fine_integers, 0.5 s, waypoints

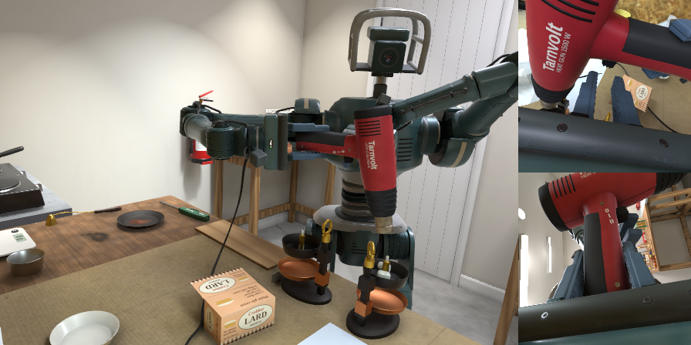R 419 -190 1264, -8 100 5, 1 5 -100, 44. L 419 -122 1226, 82 -44 -36, -47 -88 0, 19. Base. Camera 1201 -262 1394, -97 -7 -25, -8 100 5
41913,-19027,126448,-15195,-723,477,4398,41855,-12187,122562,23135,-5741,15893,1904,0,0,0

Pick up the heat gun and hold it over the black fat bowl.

41835,-19064,126612,-14966,-821,377,3428,44008,-13394,122926,22947,-5878,16096,1904,-1,-4,0
